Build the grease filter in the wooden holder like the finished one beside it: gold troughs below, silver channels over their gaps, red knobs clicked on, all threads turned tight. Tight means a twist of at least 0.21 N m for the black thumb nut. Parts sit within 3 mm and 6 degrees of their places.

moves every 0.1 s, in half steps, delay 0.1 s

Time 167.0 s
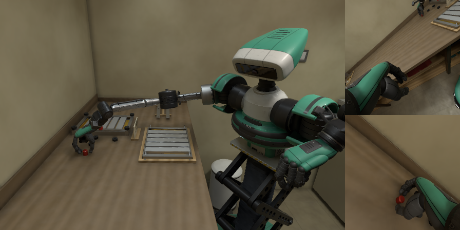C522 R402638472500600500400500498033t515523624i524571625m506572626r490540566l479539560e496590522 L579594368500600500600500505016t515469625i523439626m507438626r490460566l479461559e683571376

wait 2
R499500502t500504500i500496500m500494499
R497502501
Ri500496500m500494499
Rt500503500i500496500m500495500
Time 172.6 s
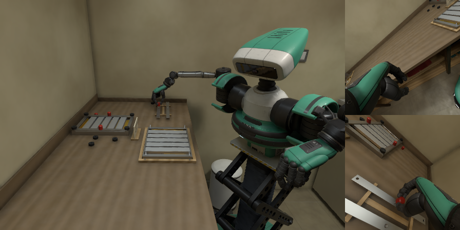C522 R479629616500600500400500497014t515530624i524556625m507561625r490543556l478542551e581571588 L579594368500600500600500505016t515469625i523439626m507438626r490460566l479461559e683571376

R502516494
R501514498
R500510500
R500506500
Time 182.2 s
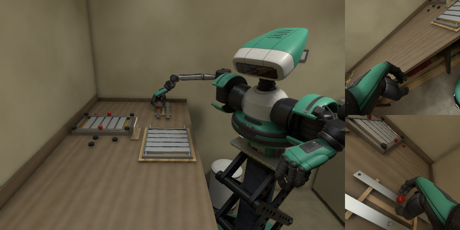C522 R480634617500600500400500497036t515521624i524572625m506572625r490540566l479539559e581573589 L579594368500600500600500505016t515469625i523439626m507438626r490460566l479461559e683571376

R500498500
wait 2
R501498498t500502500i500497500m500497500
R501496498t500504500i500495500m500495500
Ri500495500
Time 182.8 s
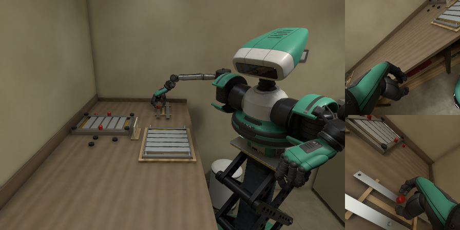C522 R480633617500600500400500498032t515523624i524570625m506570625r490540566l479539559e581573589 L579594368500600500600500505016t515469625i523439626m507438626r490460566l479461559e683571376

Rt500504500i500495500m500495500
Rt500503500i500495500m500495500
Rt500503500i500495500m500495500
Rt500504500i500495500m501500500
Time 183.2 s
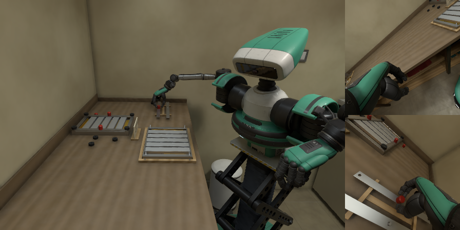C522 R480633617500600500400500498023t515527624i524564625m506565626r490540566l479539559e581573589 L579594368500600500600500505016t515469625i523439626m507438626r490460566l479461559e683571376

R500498500t500504500i500495500m500501500
Rt500504500i500495500
Rt500504500i500494500
Ri499499500
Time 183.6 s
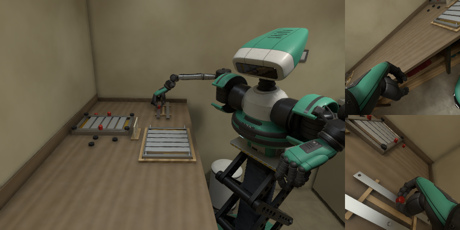C522 R480633617500600500400500498017t515531624i525559626m506566626r490540566l479539559e581573589 L579594368500600500600500505016t515469625i523439626m507438626r490460566l479461559e683571376

Ri499498499m500498499
R500496500t501507498i499496498m500495498r500500498l500500499
R500492500i499495498r500500497l501500497
R500486500t501507498
R500480500t501509497i499495498m500496498r500500497
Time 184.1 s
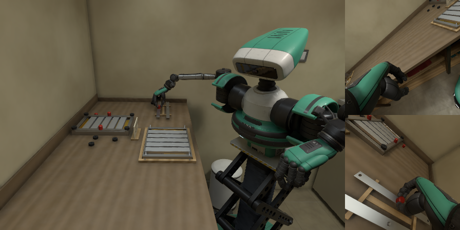C522 R480632617500600500400500498014t515532624i524558625m506564625r490540564l479539558e581573589 L579594368500600500600500505016t515469625i523439626m507438626r490460566l479461559e683571376

R500478500t501510497i499494498m500495498r500500497l500500497
R500478500
R500482500t501512496m500494498r500500497
Rt501513496i498493498r500500497l500501498
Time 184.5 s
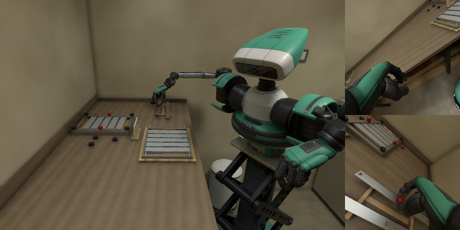C522 R480628617500600500400500498013t515532624i524558625m506564625r490540561l479539554e581572588 L579594368500600500600500505016t515469625i523439626m507438626r490460566l479461559e683571376

R500494500t501515495m500493497
R500494500i498492497r500501498l500501498
Ri499491497m500492497
Rl500501499
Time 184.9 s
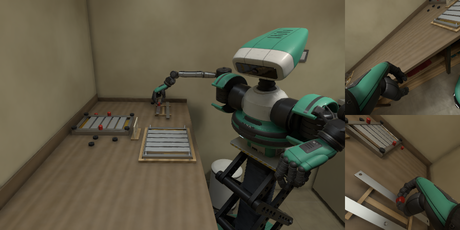C522 R480627617500600500400500498013t515533624i523557625m506564625r491540558l479540552e581571588 L579594368500600500600500505016t515469625i523439626m507438626r490460566l479461559e683571376

Rt501515495i499492497r499501499l500501499
hold
Re500508500
Rt502515495i498494498m499491497r500502499l500501499e502528501
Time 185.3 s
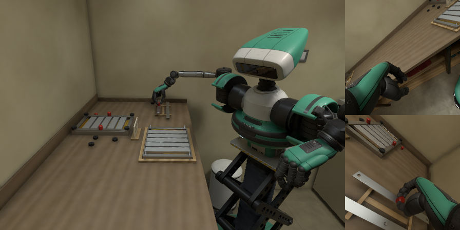C522 R480627617500600500400500498012t515533624i524556625m507564625r490541557l478541551e581572588 L579594368500600500600500505016t515469625i523439626m507438626r490460566l479461559e683571376

Re502546501
Re503552499
R502498501e499554497
Re495554496
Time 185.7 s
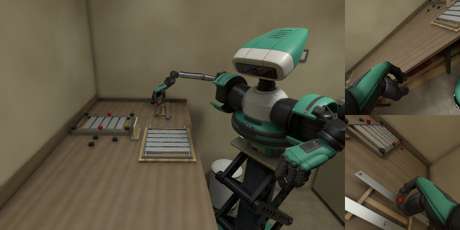C522 R480627617500600500400500498012t515533624i524557625m506563625r490543556l478542550e581582588 L579594368500600500600500505016t515469625i523438626m507438626r490460566l479461559e683571376

Re494554494
Re491542495
hold
hold
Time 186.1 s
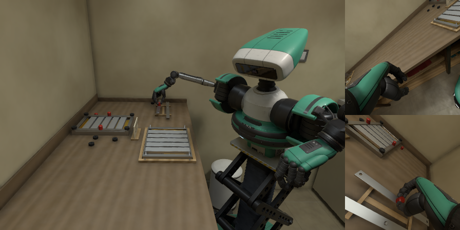C522 R480627617500600499400500498012t515533624i524557625m506563625r490543556l478542550e580590587 L579594368500600500600500505016t515469625i523439626m507438626r490460566l479461559e683571376

hold
R500496500
R500490494500496500500
R501482485500490500500
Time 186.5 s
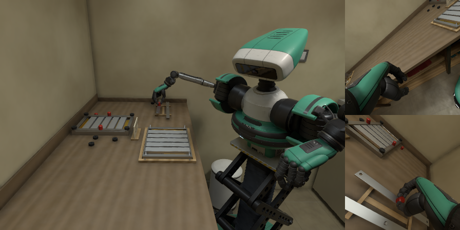C522 R480627617500600500400500497012t515533624i524557625m506563625r490543556l478542550e580590587 L579594368500600500600500505016t515469625i523439626m507438626r490460566l479461559e683571376

R499468466502474501500
R498454444502456501500
R496442420500440500500
R495438405501428498500
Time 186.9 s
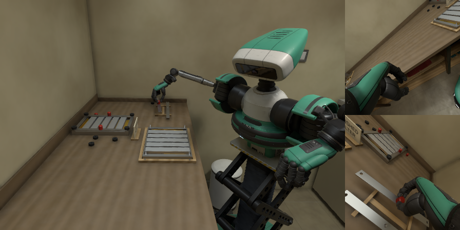C522 R480620609500600500403500475012t515533624i524557625m506563625r490543556l478542550e578589588 L579594368500600500600500505016t515469625i523439626m507438626r490460566l479461559e683571376

R493446398501420498500
R493458396498418499500
R493474396498418499500
R494488394500418500500e439498500
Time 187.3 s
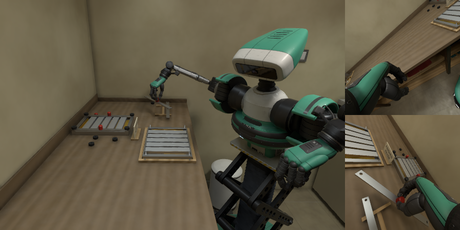C522 R478610588500600500431500428012t515533624i524557625m506563625r490543556l478542550e568586589 L579594368500600500600500505016t515469625i523439626m507438626r490460566l479461559e683571376

R492498394500418500500
R492498394498420499500
R494500394499420497500
R494498394501420498500
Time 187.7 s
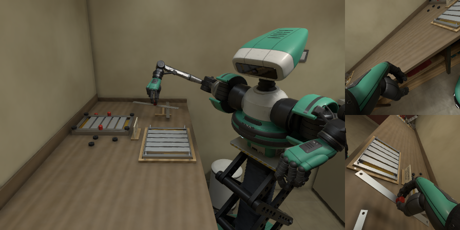C522 R477609566500600500482500402012t515533624i524557625m506563625r490543556l478542550e555584588 L579594368500600500600500505016t515469625i523439626m507438626r490460566l479461559e683571376

R493498396500420500500
R493498396498420499500
R493500396498420499500
R493500396500420500500
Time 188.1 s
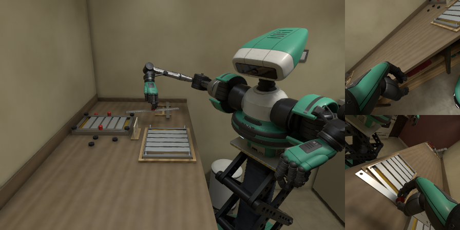C522 R475609545500600500539500408012t515533624i524557625m506563625r490543556l478542550e538579583 L579594368500600500600500505016t515469625i523439626m507438626r490460566l479461559e683571376

R495504397500420500500
R495510397500420500500
R493522396500420500500
R493534396500422500500e418480425
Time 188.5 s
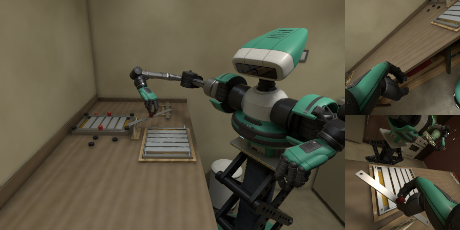C522 R474611524500600500583500444012t515533624i524557625m506563625r490543556l478542550e520574571 L579594368500600500600500505016t515469625i523439626m507438626r490460566l479461559e683571376

R495540403498426499500e427478422
R495538416497434501500e443486427
R498528438499452502500t500515496m500491496
R498518461500470500500
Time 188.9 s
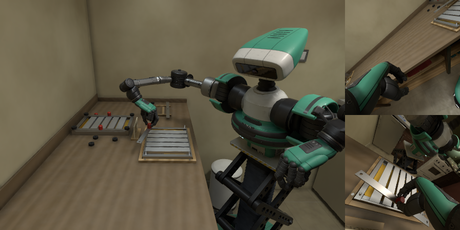C522 R472620503500600500600500495012t515533624i524557625m506563625r490543556l478542550e507571556 L579594367500600500600500505016t515469625i523439626m507438626r490460566l479461559e683571376

R500508481500484500500
hold
R500498500
hold
